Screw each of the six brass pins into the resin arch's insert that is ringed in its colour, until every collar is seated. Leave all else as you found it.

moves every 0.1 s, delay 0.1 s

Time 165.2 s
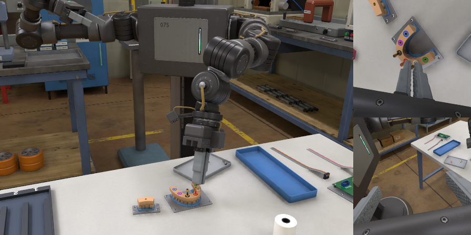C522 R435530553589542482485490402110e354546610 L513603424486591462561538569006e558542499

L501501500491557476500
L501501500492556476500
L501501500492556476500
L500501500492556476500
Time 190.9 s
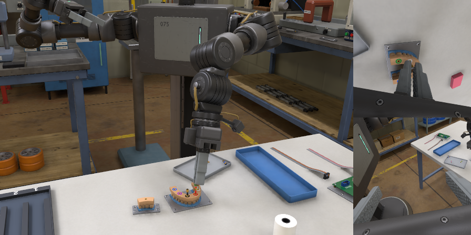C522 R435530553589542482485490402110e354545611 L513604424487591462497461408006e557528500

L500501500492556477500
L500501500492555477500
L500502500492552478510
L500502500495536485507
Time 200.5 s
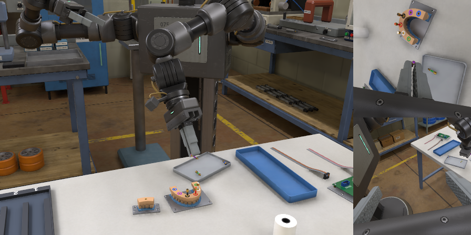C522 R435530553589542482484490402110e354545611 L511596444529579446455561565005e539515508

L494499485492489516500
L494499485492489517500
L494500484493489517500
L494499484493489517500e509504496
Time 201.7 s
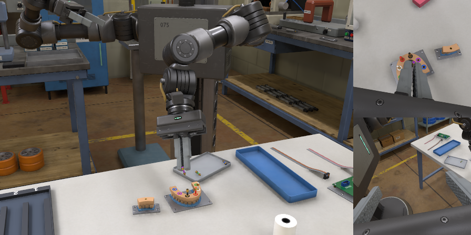C522 R435530553589542482484490402110e354546610 L504596426504574433404522519005e551524502

L496505489494489517500
L497506493495489516500e511517495
L499509497496492510500e507519495
L500513499e505519497
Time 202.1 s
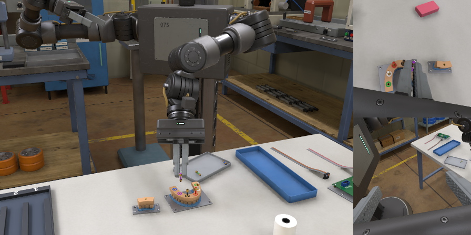C522 R435530553589542482484490402110e354546611 L502598421498569428400498501005e556532500

L500514500e503517498
L500512500e503514499
L500507500
hold
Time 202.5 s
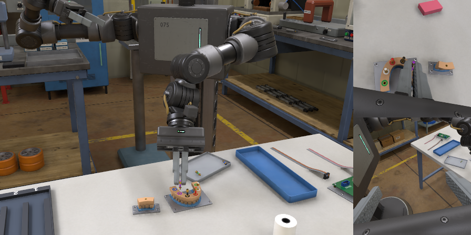C522 R435530553589542482484490402110e354546611 L502603421498568427400497500005e556537499

hold
hold
L500502500
L500503500
L500504500
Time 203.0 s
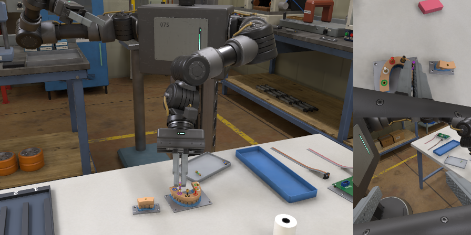C522 R435530553589542482485490402110e354546611 L502603421498568427400497500005e556537499

L499504500
L500503500
L500503500
hold
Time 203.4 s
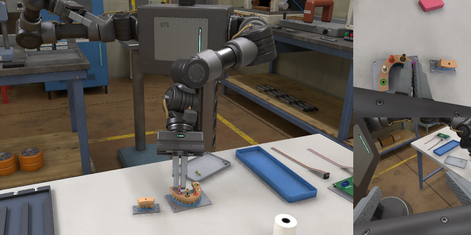C522 R435530553589542482484490402110e354546611 L502605421498568427400497500005e556538499

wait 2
L500500499501500500510
L500500499501500500508
hold
L500500500
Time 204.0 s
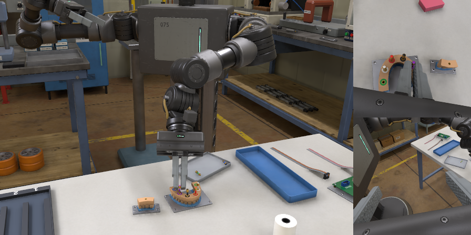C522 R435530553589542482485490402110e354546611 L502605421498568427400497500012e556538499

L500500501501500501500
L501498500507501501500
L501496498515501501500
L500494496520502501500
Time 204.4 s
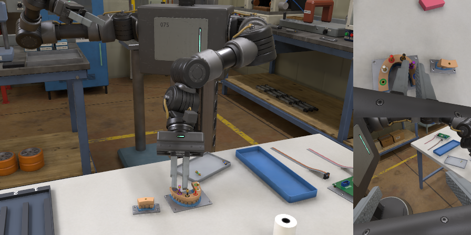C522 R435530553589542482484490402110e354546611 L502605421497572431400496500013e554537500

L499494498520502501500
L499496499513501501500
hold
hold
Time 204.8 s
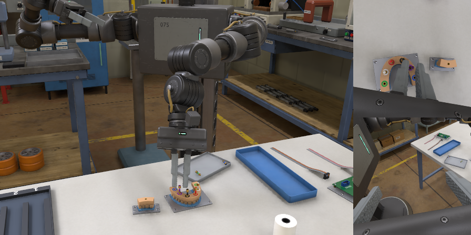C522 R435530553589542482484490402110e354546611 L502603420495586449400495501013e544536502

L502500500500500500500
hold
hold
L499500501500495503500
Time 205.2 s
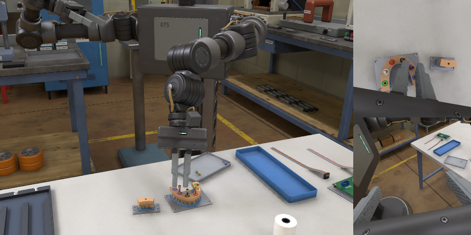C522 R435530553589542482485490402110e354546611 L502603420495586449400495501013e544536502

L500500501500491506500
L501501500500492505500
L501502500500497502497
L500501500500500500497
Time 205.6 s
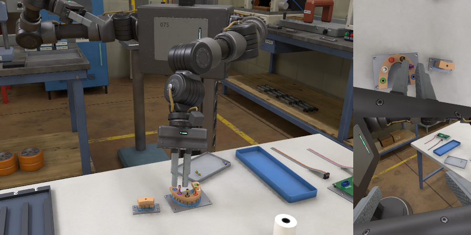C522 R435530553589542482484490402110e354546611 L502603420495586448401490493013e545536502

L499500500500502499497
L500500500500501499497
L500500500
L500500500500500500497
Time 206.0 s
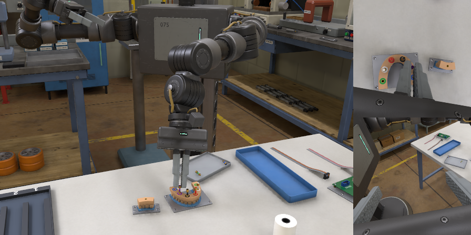C522 R435530553589542482484490402110e354546611 L502603420495586449401490494005e545537502

hold
hold
L500500500500500500506
hold
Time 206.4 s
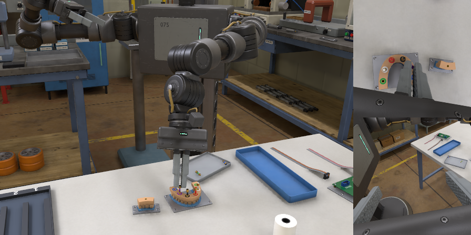C522 R435530553589542482485490402110e354546611 L502603420495586449401491494005e545537502

hold
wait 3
L500501500
hold
hold
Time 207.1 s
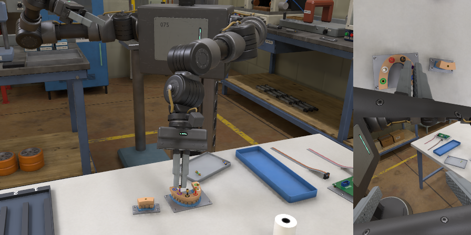C522 R435530553589542482485490402110e354546611 L502603420495586448401491494005e544537502

L500501500499519489500
L500501500498538478500
L500501500498549471500e499488502
L501501500497550470500
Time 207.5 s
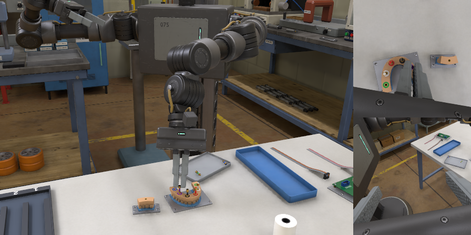C522 R435530553589542482484490402110e354546611 L502603420494585448404508525005e545534502

L501501500497550469500
L501501500497550469500
L500501500497550469500
L500501500497551469506e498494502
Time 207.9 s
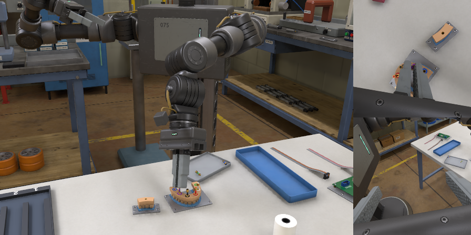C522 R435530553589542482484490402110e354546610 L502603420494586449450542576006e543530503

L500501500497550470500
L500501500497550470500e500499500
L500501500497550470500e500500500
L500501500497551470500e501502499
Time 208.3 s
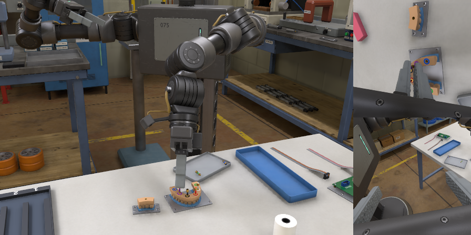C522 R435530553589542482485490402110e354545611 L502603420495586449526551582007e543529503

L500501501497551470500e501502499
L500501501497550470500e500503499
L500501501497550470500
L500501501497550470500e499502499
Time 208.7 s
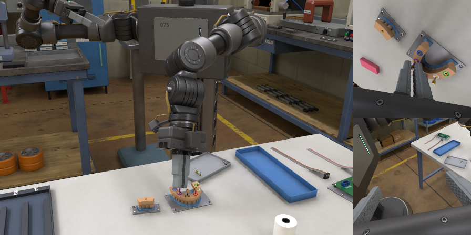C522 R435530553589542482484490402110e354546611 L502603420495586448586530540006e543529503

L500501501497551470506
L500500501497550470506e499502499
L501500501498551469506
L501500500497550470500e499503499
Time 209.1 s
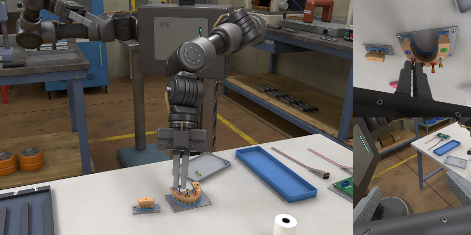C522 R435530553589542482484490402110e354546611 L502604420495585448596491475005e543529503

L501500500497550470500
L501500500497550470500e501501500
L500500500497551469500e499501501
L500500500497550469500e501502501
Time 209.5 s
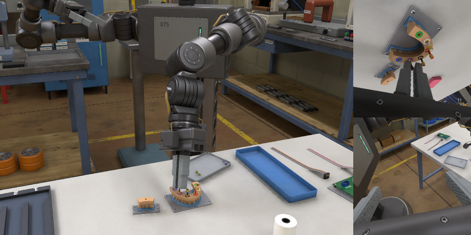C522 R435530553589542482485490402110e354545611 L502604420494586449558461428006e543529503

L500500500497551469500e500502500
L500500500497551470506e502500500
L500500501497550470500
L500500501497550470500
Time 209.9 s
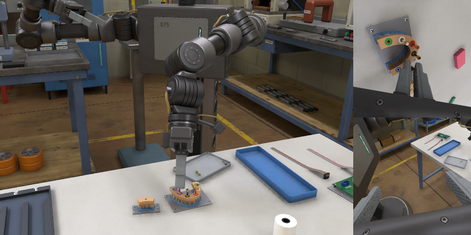C522 R435530553589542482485490402110e354546610 L502604420494586449474449418007e543529503

L500500501497550470500
L500500501498548471510
L500500501498533480506
L500499500499516490500
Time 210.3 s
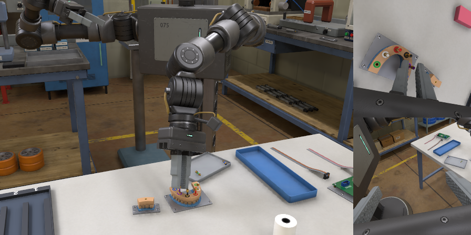C522 R435530553589542482484490402110e354546610 L502604420495586449415469457017e541525505

L500499500
hold
hold
hold
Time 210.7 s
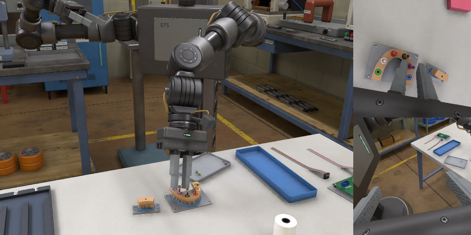C522 R435530553589542482485490402110e354546610 L502604420495586449410473464017e541525505

hold
hold
hold
L500499500501481512500
L500498500502461524500
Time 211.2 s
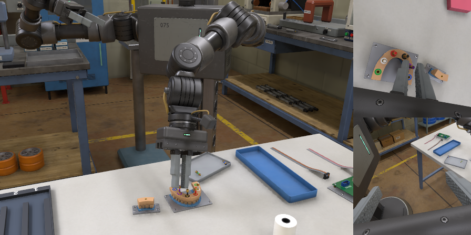C522 R435530553589542482485490402110e354546610 L502604420495586449411473464012e541525505

L501498500503449531500
L501499500503447532500
L501499500503447531500
L500500500503447531500
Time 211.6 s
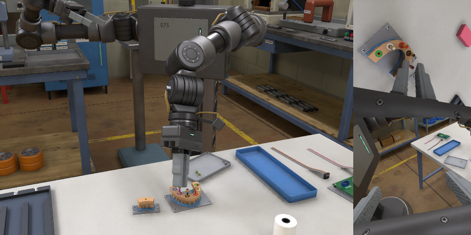C522 R435530553589542482485490402110e354546610 L502603420494586448469450420012e543529503

L500500500503447532500
L500500500503448532500
L501500500503448532500
L501500500504447532500
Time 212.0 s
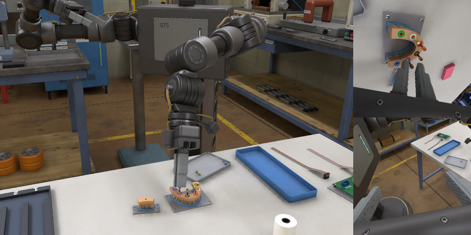C522 R435530553589542482484490402110e354546610 L502603420494586449548457424012e545534502

L500500500503447531500
L499500500503447531500
L500500500503448531500
L501500500503447532500
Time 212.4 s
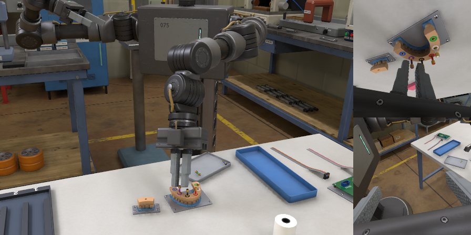C522 R435530553589542482484490402110e354546610 L502603420495586449594487468012e544537502

L501500500503447532500
L500500500503447532500
L500500500503447531500
L499500500503447531500
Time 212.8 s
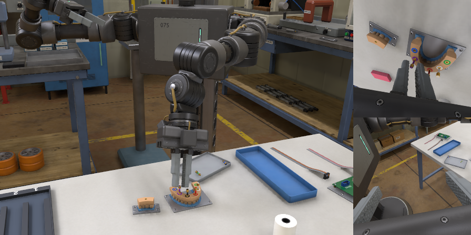C522 R435530553589542482485490402110e354546610 L502603420495586449583532545012e546541502

L499500501503448532500
L500500500503448532500
L501500500503447532500
L501500500503447531500
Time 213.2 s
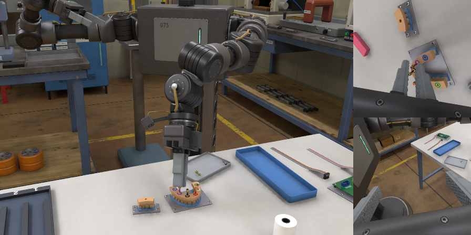C522 R435530553589542482485490402110e354546610 L502603420494586449526551582012e547544501

L500500501503448531500
L500500500503447532500
L500500500503447532500
L501500499503447532500
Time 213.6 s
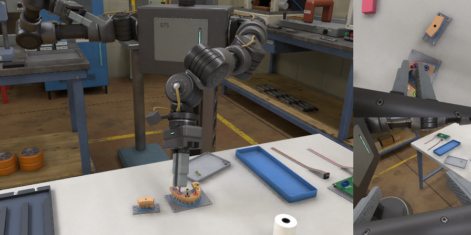C522 R435530553589542482484490402110e354546610 L502603420495586449439538569012e548549501

L500500500503448532500
L500500500503447532500
L500501500503447532500
L500501500503447532500
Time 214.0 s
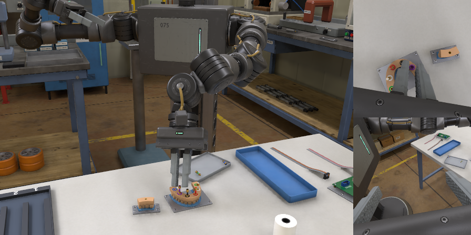C522 R435530553589542482484490402110e354546610 L502603420495586449400500510012e549555502

L500501500503448531500
L500502500503451529497
L500502500502468519500
L500501500500487508497
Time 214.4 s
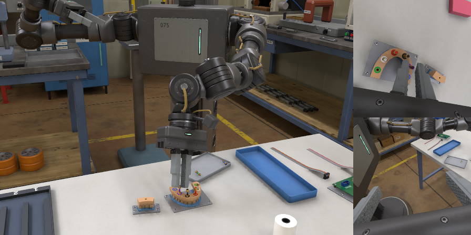C522 R435530553589542482485490402110e354546610 L502603420495586449424464447009e549561503

L500500500499499501497
hold
hold
hold
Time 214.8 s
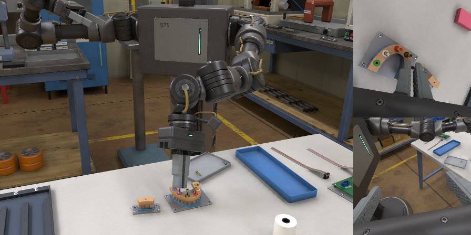C522 R435530553589542482485490402110e354546610 L502604420495586448427461443006e550562503

hold
L500500500499520488500
L500500500498539476500e501480495
L500500500497552469500
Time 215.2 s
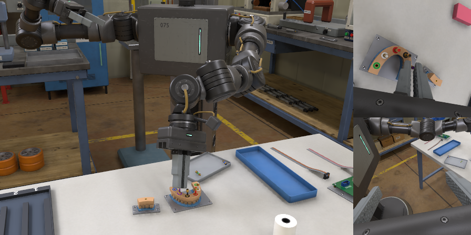C522 R435530553589542482485490402110e354546610 L502604420495586448411472463006e550559502

L501500500497553468500
L501500500497553468506
L500499500497552468506
L501499500497552468500
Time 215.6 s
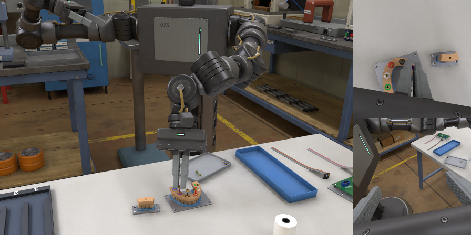C522 R435530553589542482484490402110e354546610 L502604420494586448403508524005e549554501

L501499500497553468500
L501499500497553468500
L501499500497553468500
L500499500496553468500
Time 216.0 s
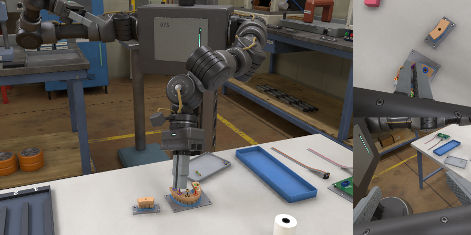C522 R435530553589542482484490402110e354546610 L502604420494586449462545581006e548547501

L500499500496553468500
L500499500496553468506
L500499500497553468500
L500500500497553468500
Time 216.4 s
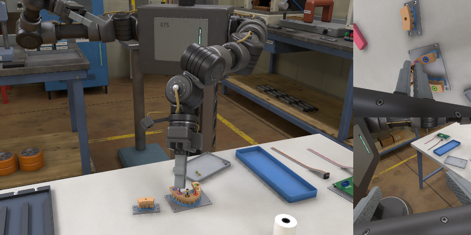C522 R435530553589542482485490402110e354546610 L502604420495586449542548577007e546544501

L500500501496553468500
L500500501496553469500
L500500501497553469500
L500500501497553468506
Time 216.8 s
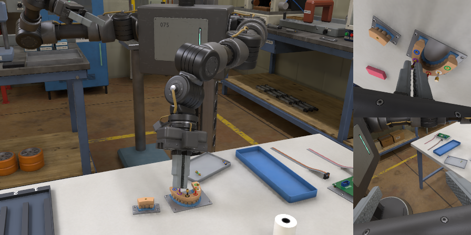C522 R435530553589542482485490402110e354546610 L502604420494585448591525532006e546541501

L500500501497553468506
L500500501497553468506
L501499501497553468500
L501499500497553468500
